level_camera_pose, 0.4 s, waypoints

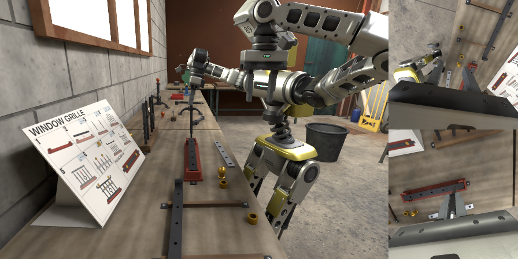R -16 173 976, -20 98 0, -4 0 100, 12. L 180 87 578, 0 100 -1, -100 0 -4, 46. Base. Camera 408, 0 30 95, 100 -1 0
R496543494480598500496500600012 L545522395500600499400500496046 B500500500

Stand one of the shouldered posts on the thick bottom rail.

R496545494480598499494500600000
